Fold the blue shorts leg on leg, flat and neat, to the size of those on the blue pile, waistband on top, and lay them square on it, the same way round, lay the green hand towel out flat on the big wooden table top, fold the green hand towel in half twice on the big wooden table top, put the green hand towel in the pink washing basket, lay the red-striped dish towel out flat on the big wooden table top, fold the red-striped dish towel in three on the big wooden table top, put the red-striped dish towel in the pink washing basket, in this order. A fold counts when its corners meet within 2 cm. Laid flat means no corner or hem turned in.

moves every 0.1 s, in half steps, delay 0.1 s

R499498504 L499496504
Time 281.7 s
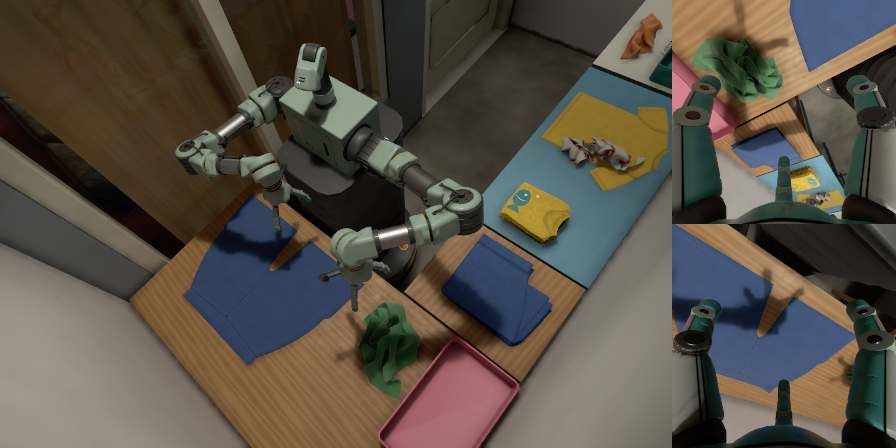C562 R410793418500600500574500433142t500418647i571541647m429541647e347745445 L473781346500600500426500567142t500582647i571459647m429459647e541721366

B500504500
B500515500
B500530500
R509498495 L509502495 B500541501
B500545501
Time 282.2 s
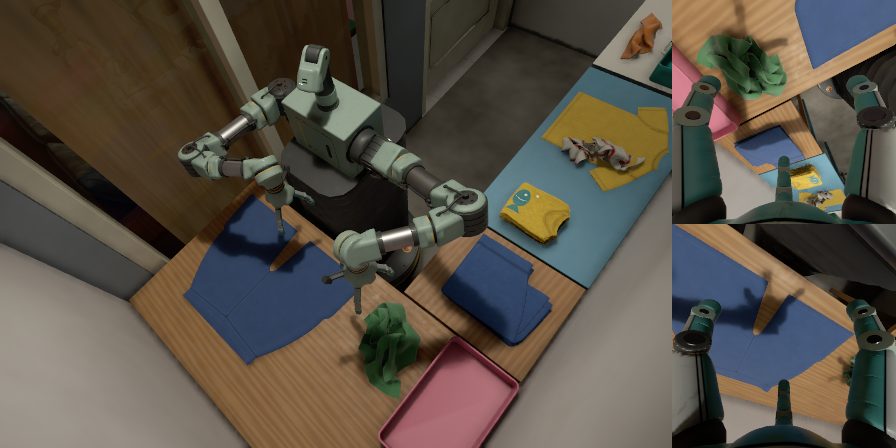C562 R417793412501600500574499433142t500418647i571541647m429541647e354745438 L479780340501600499426501567142t500582647i571459647m429459647e548721360

B500543501
B500534500
B500519500
B500506504
B500502514
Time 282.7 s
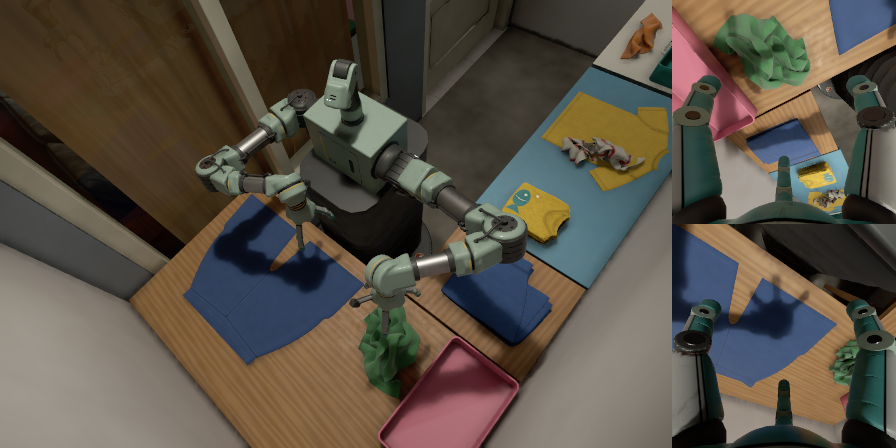C562 R429793401500600500574500433142t500418647i571541647m429541647e364745429 L492781329500600500426500567142t500582647i571459647m429459647e559720350

B501504529
B501508544
B502512556
B502515566
B502516573
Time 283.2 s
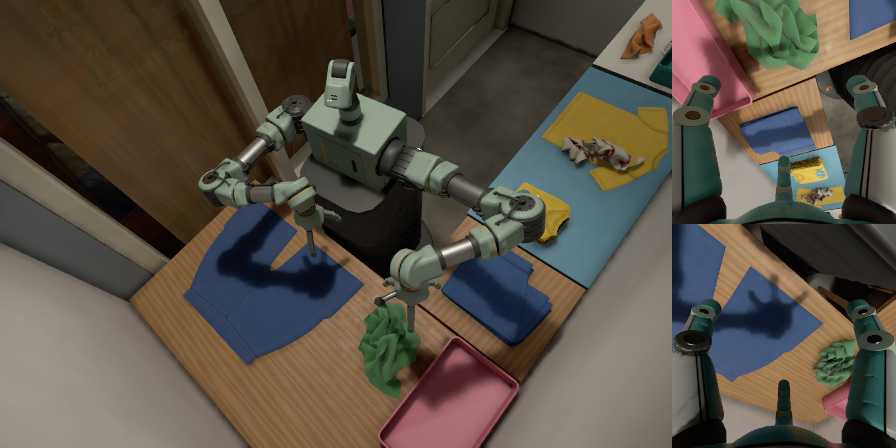C562 R443793391500600500584500446142t500418647i571541647m429541647e375745407 L516781330500600500416500554142t500582647i571459647m429459647e580721362

B501516577
B501516578
L497494508 B501515576
B501514571
B501513563
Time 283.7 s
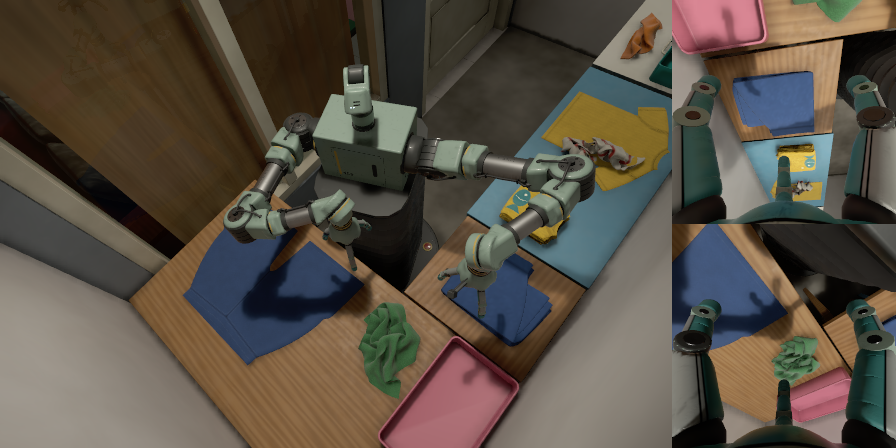C562 R469793379500600500596500470142t500418647i571541647m429541647e400745377 L556781341500600500404500530142t500582647i571459647m429459647e609721388

B501511552
B501508539
B501505525
hold
hold
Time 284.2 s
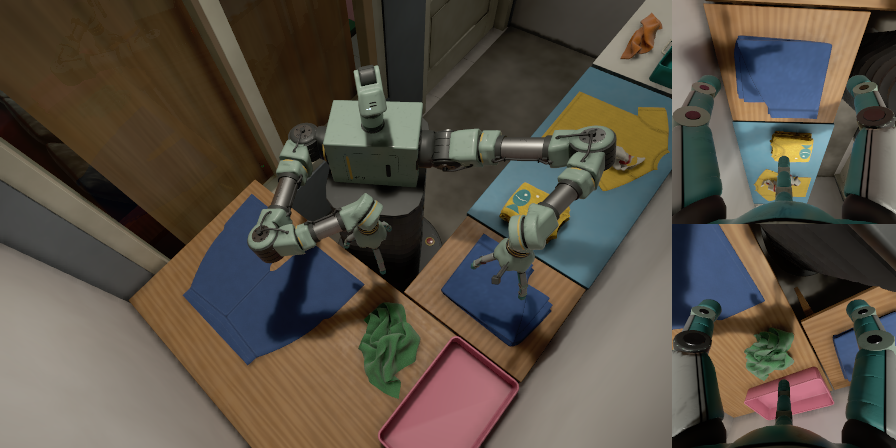C562 R482793376500600500598500483142t500418647i571541647m429541647e413745365 L574781349500600500402500517142t500582647i571459647m429459647e620721402

hold
hold
hold
hold
hold
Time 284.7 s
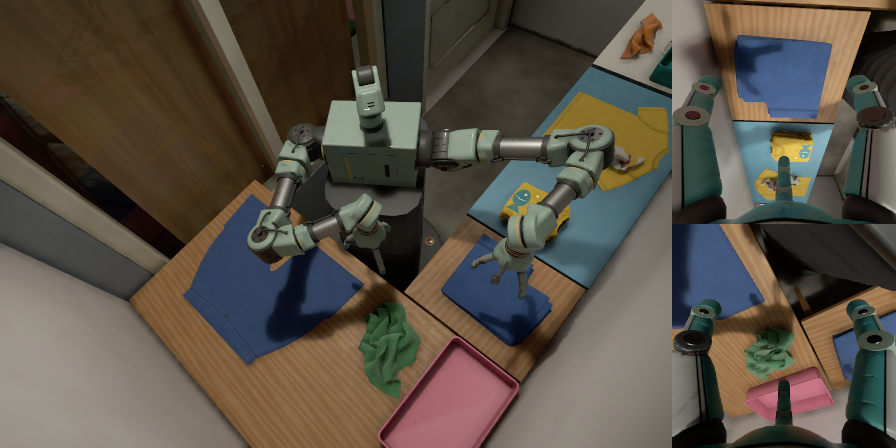C562 R482793376500600500598500482142t500418647i571541647m429541647e414745365 L573781349500600500402500518142t500582647i571459647m429459647e620721402

hold
R496498501t500501500i499500500m501500500
R487500496500502500500t500509500i492496500m508496500
R475502490500504500500t500512500i490494500m510494500
R455508480500506500500t500511500i491494500m509494500
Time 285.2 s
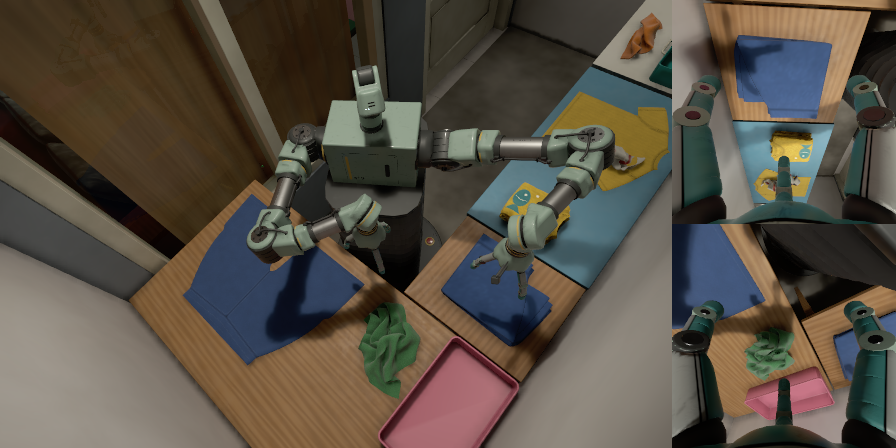C562 R480793375500600500598500481132t500426647i564537647m436537647e412746366 L573781349500600500402500518142t500582647i571459647m429459647e620721402

R438512471500508500500t500508499i491495499m509495499
R421516462500510500500t500506500i491495500m509495500e423534524
R412518457500512500500t500505500i491495500m509495500
R407522452500512500500t500506500i490494500m510494500
R407524452500514500500t500507500i490494500m510494500
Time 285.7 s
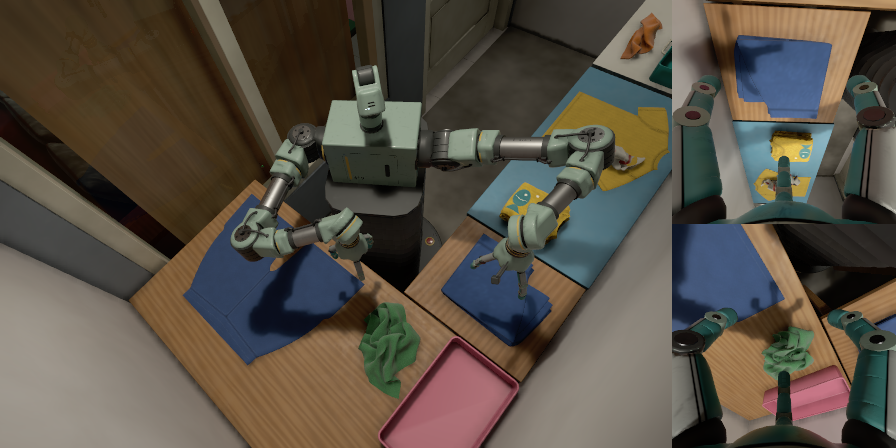C562 R464797367500600501597500474104t500437647i551529647m449529647e395752371 L573781349500600500402500518142t500582647i571459647m429459647e620721402

R407524452498512500500t500508500i490494500m510494500
R407524452498514500500t500508500i490494500m510494500e430542543
R407526452498512500500t500508500i490494500m510494500e438546542
R407528452500514502500t500508500i490494500m510494500e444546541
R409530452500512502500t500508500i489494500m511494500
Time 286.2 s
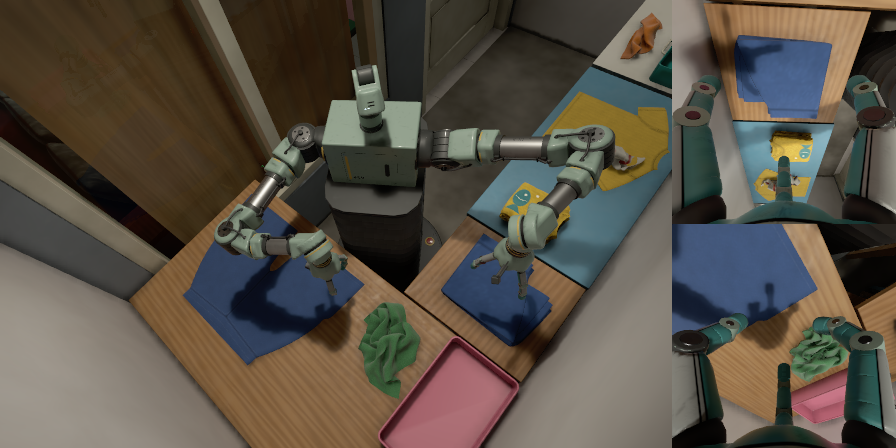C562 R444803355501600500594499465073t500449647i536521647m464521647e380760380 L573781349500600500402500518142t500582647i571459647m429459647e620721402

R411530452500514502500t500511500i490494500m510494500
R411530452498514500500t500512500i495497500m505497500
R411532452498514500500t500512500i496498500m504498500
R409532452498512500500t500506500
R411534452500512502500t500506498i489494496m511494496e484544526
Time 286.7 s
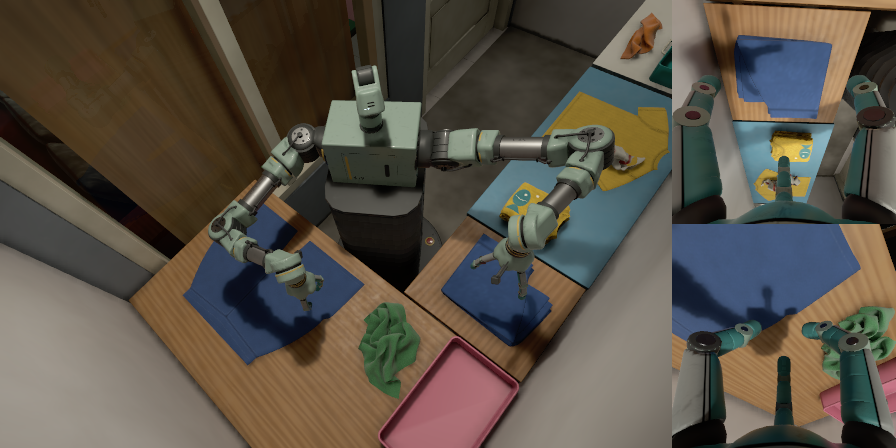C562 R425810344501600500590499456049t500465647i527515647m473515647e372768388 L573781349500600500402500518142t500582647i571459647m429459647e620721402

R411534452500514502500t500503500i499500500m501500500
R413538453500514500500t500506499i494496498m506496498
R413538453498514500500t500512497i489493495m511493495
R412540455498514500500t500501500i501500500m499500500
R414542455498514502500t500498501i507504502m493504502
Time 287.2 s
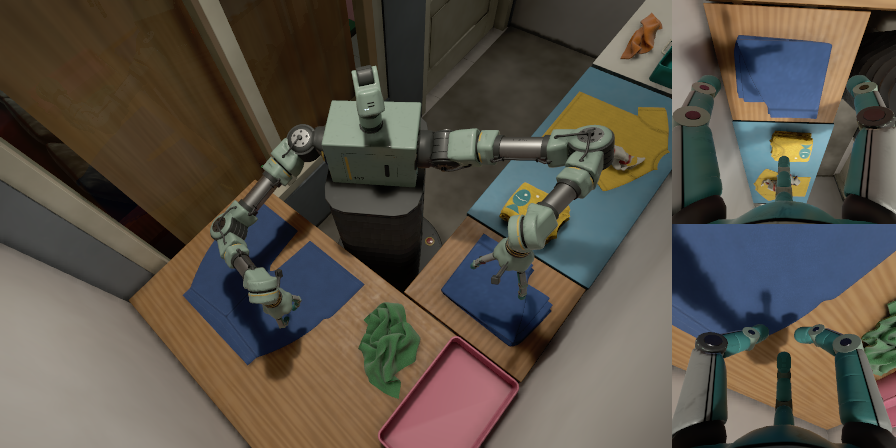C562 R405819333501600500585499447025t500475644i516509643m484509643e370776392 L573781349500600500402500518142t500582647i571459647m429459647e620722402

R415544453500514502500
R417544453500512502500
R417546453498514502500
R419546454498514502500
R419548454498514500500
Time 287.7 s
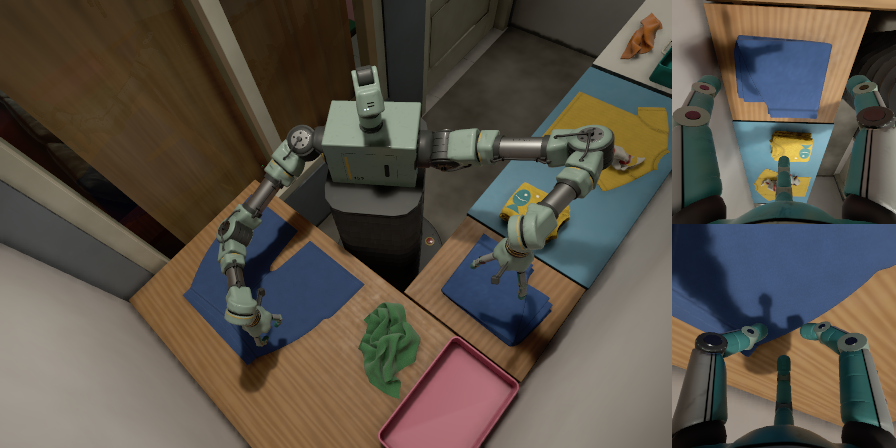C562 R387829323500600501579500438044t500470646i526515646m474515646e374782391 L573781349500600500402500518142t500582647i571459647m429459647e620722402

R426544457498512500500
R433540462498510502500
R450530471498508502500
R465520478498506502500
R482510489
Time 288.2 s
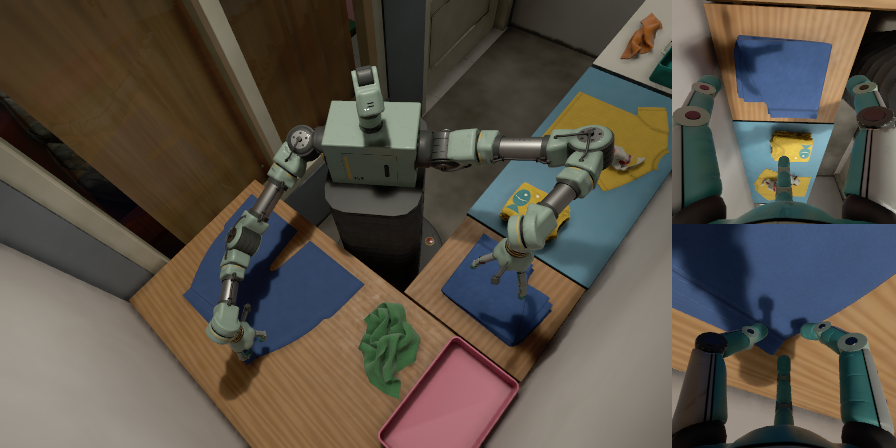C562 R373838315501600501574500432044t500470646i526515646m474515646e381782385 L573781349500600500402500518142t500582647i571459647m429459647e620722402

hold
R498498502
hold
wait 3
R501494504
hold
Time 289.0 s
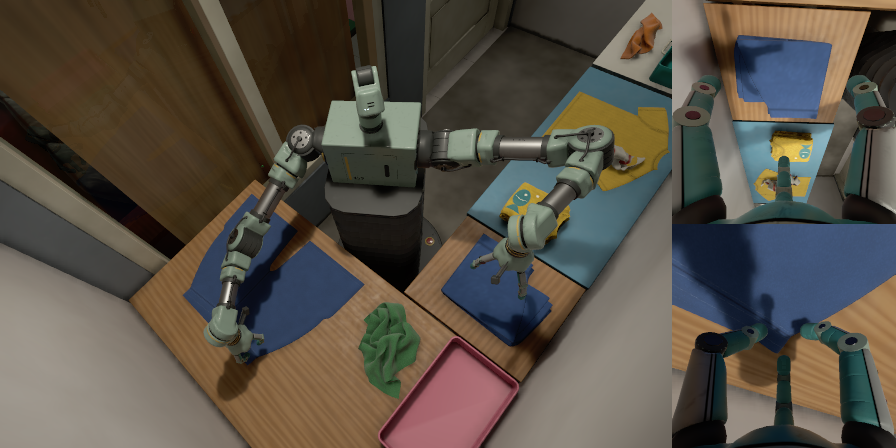C562 R372839314500600500573500432044t500470646i526515646m474515646e382781384 L573781349500600500402500518142t500582647i571459647m429459647e620722402

R501494506
hold
hold
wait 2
L503500505500498500500
L507502505500496502500
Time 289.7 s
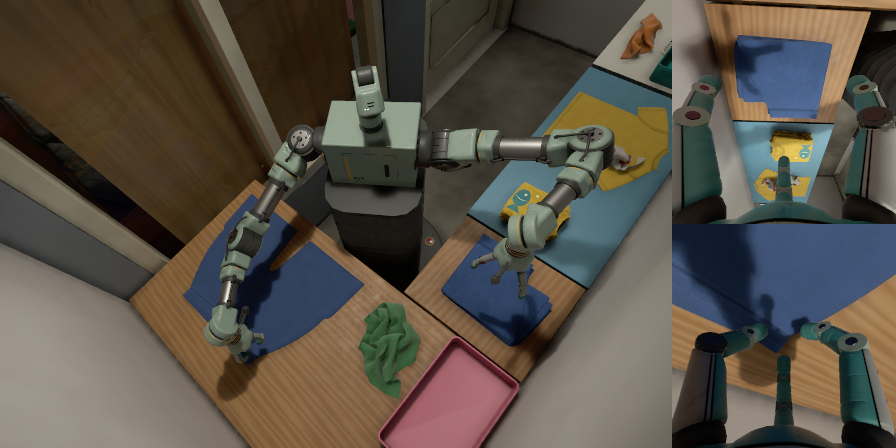C562 R372839314500600500573500432044t500470646i526515646m474515646e381781384 L573781349500600500402500517142t500582647i571459647m429459647e620722402

L511506506499492504500
L515510507499490508500e512520512
L519516509500486510500e515526517
L522522512500484512500e521536522
L522528514502482514500e522544524
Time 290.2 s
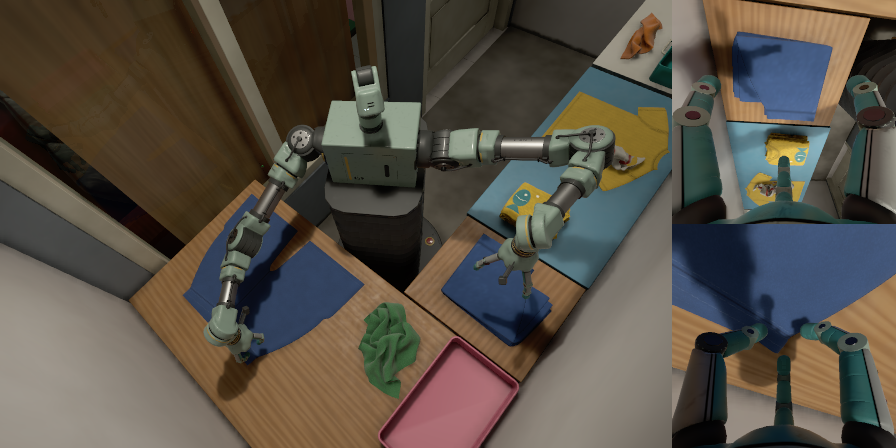C562 R372839314500600500573500432044t500470646i526515646m474515646e381782384 L576784350494600500401494509142t500582647i571459647m429459647e624727406

L520536514501480516500e524558524
L514544513503478519500e523568522
L506552513504478523500e519578517
L496560511506480525500e517586517
L482566509508482528500e513598508
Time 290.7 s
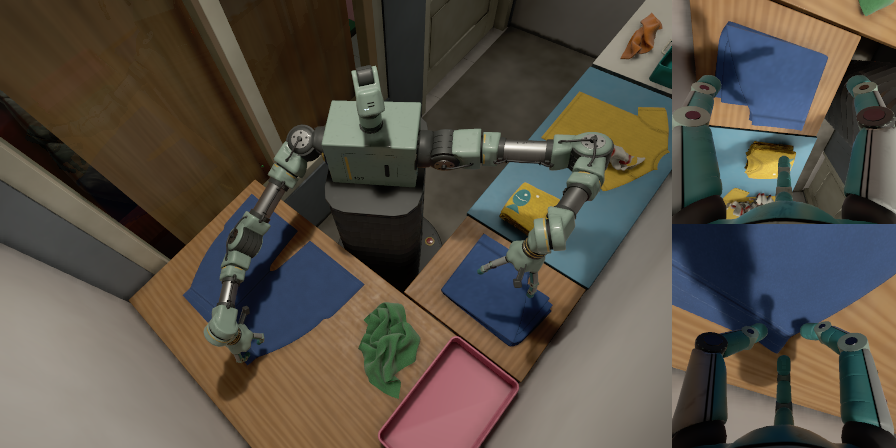C562 R372839314500600500573500432044t500470646i526515646m474515646e381781384 L579794352478598500403479493142t500582647i571459647m429459647e629744412

Re505496495 L464570506507486530500e504604499
L447572503509488530500e496608489
L425570500509494532500e484612475
L405568496511498530500e472616459
L384560491511504530500e457620440
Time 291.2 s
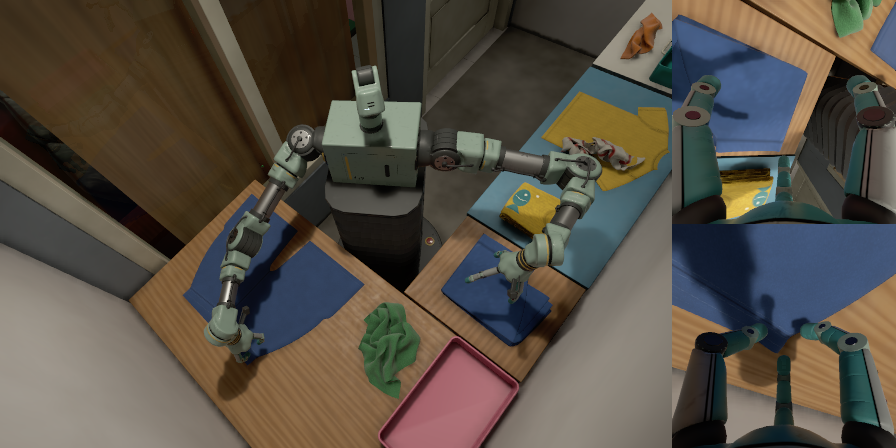C562 R372839314500600500573500432044t500470646i526515646m474515646e381781384 L566810352457590504411458483142t500582647i571459647m429459647e627768409

L362550487511510528500e442616423
L344538486509516528500e426606408
L329526489508522524500e414590398
L322514496505526519500e403572390
L317500504502530512500e392550382
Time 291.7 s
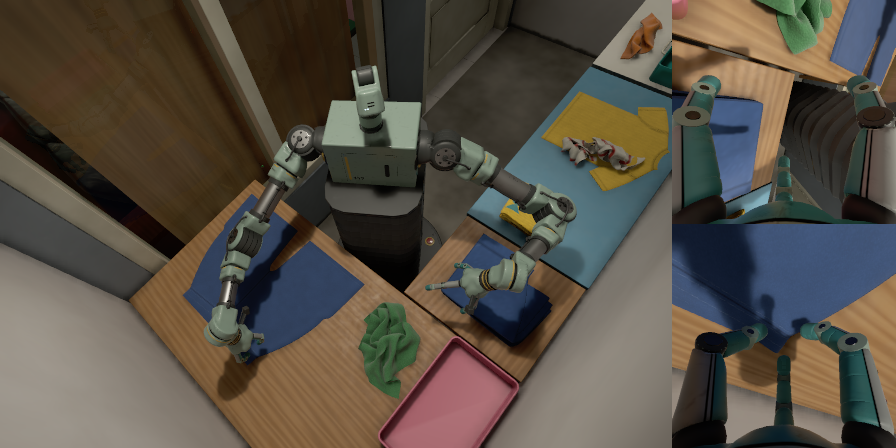C562 R372839314500600500573500432044t500470646i526515646m474515646e381781384 L532819349442579518419442490142t500582647i571459647m429459647e612789389

L317488512499534508500e383530379
R499496504 L320480520495536503500e373508377
L329476530494538499500e368488382
L341472540491538492500e364470390
L356472547486538487500e363452400
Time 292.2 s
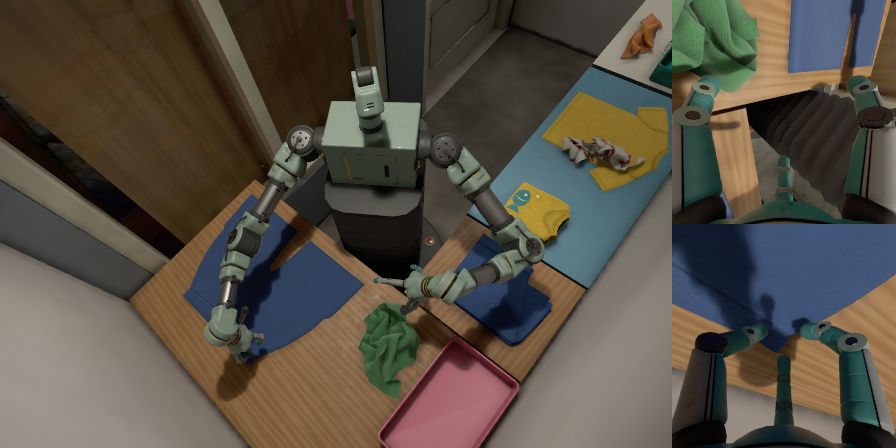C562 R372839314500600500573500432044t500470646i526515646m474515646e381781385 L493816354447579532420441514142t500582647i571459647m429459647e585791363

L372476549480538485500e365438412
L390480550479536482500e369426425
L407484549477534478500e373420438
L423490546475530478500e378416451
L438494540472528475500e387412463
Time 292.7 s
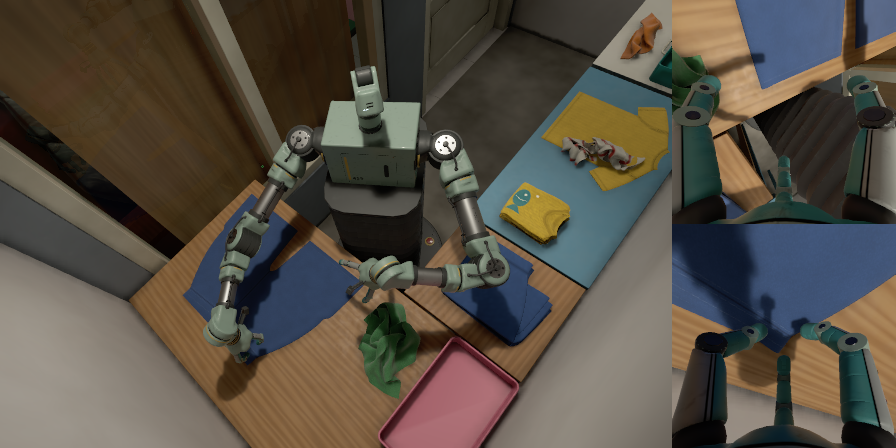C562 R372839314500600500573500432044t500470646i526515646m474515646e381781385 L470812364469590530420458543142t500582647i571459647m429459647e556775347

L452498532471524477500e397412474
L463500526471520477500e405414484
L472502520473518479500e418424492
L482502513475516480500e427430498
L488502508477512482500e435440503
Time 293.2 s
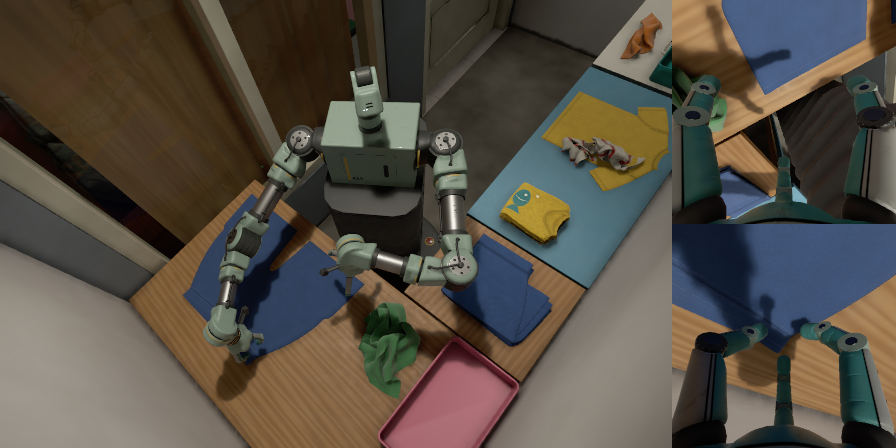C562 R372839314501600500573500432044t500470646i526515646m474515646e381781385 L461813369489598514424483562142t500582647i571459647m429459647e536757344

L493502505478510484500e446446505
L495500503482508487500
L498500502485506491500
L500500502491504494500e479478505
L502498500494502497500
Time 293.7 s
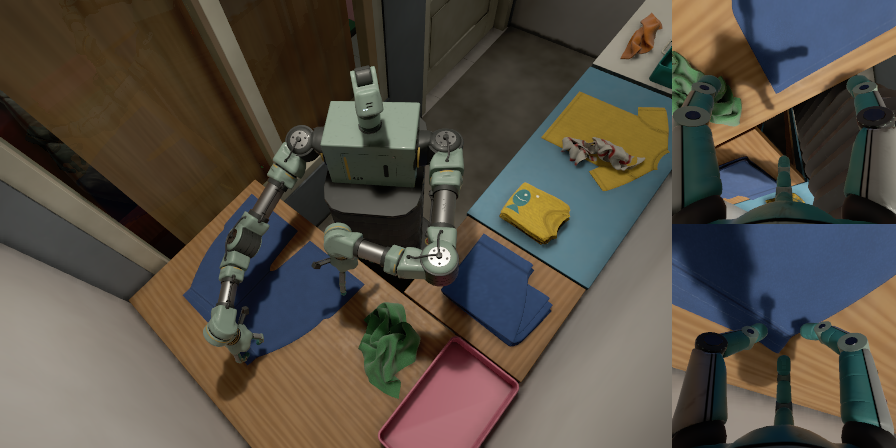C562 R372839314501600500573500432044t500470646i526515646m474515646e381781385 L460814368499600501426499568142t500582647i571459647m429459647e526748345

L502498502
hold
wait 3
L506496503
hold
hold
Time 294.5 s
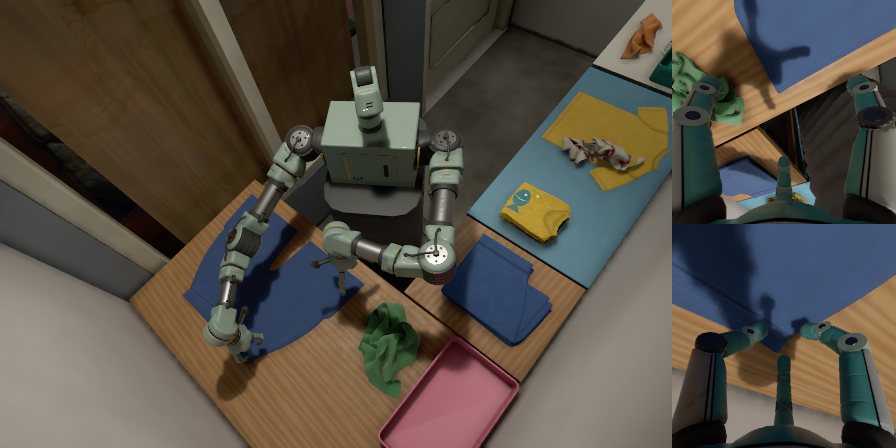C562 R372839314501600500573500432044t500470646i526515646m474515646e381781385 L460814368500600500427500568142t500582647i571459647m429459647e526747345

L504496503
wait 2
L502500502t500497500i498501500m502501500
R504498503500502500500 L502504502t500489500i490506500m510506500
R506498503500504500500 L502510502t500488500i490506500m510506500
R506500503500506500500 L502512500500502500500t500490500i490506500m510506500
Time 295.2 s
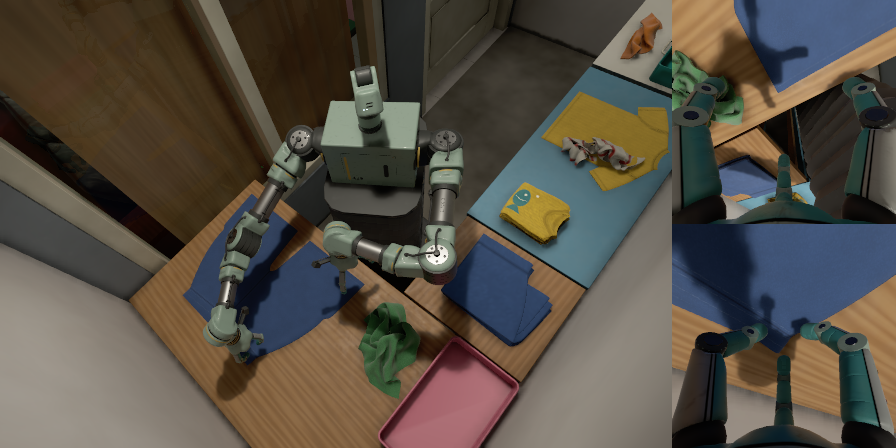C562 R372839314501600500573500431044t500470646i526515646m474515646e381781384 L460815369500600500427500568129t500573647i563464647m437464647e526747345

R505500505500508502500 L502516500t500493500i491505500m509505500
R505500505500508502500 L500518500t500494500i490506500m510506500
R505500505500510500500 L500520502500502500500t500495500i490505500m510505500
R506500503500510500500 L500520500t500494500i491505500m509505500
R506502503500510500500 L502520500t500493500i490506500m510506500
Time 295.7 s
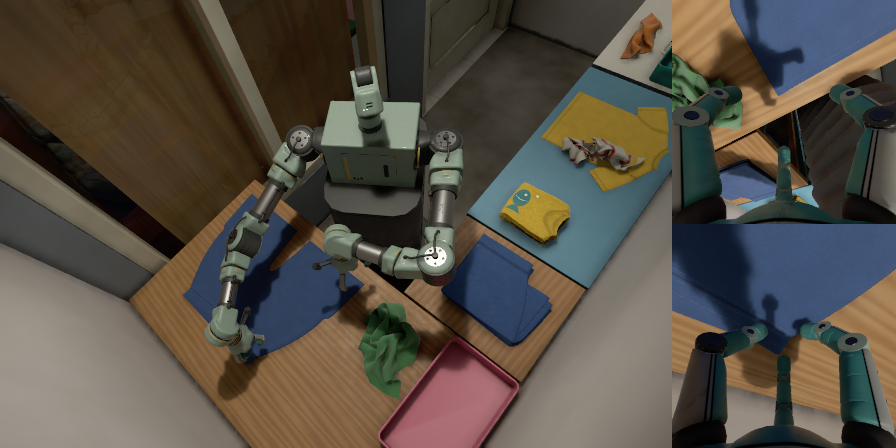C562 R372840314500600500569500427044t500470646i526515646m474515646e381782385 L460818368500600500428500569104t500563647i551471647m449471647e525749345

R508502503500508500500 L502520500500502500500t500492500i490506500m510506500
R507502505500508500500 L502520500t500492500i490506500m510506500
R507500505500508500500 L500520500t500492500i490506500m510506500
R505500505500508500500 L500522500498502500500t500492500i490506500m510506500
R504500503500508500500 L502522500t500492500i489506500m511506500
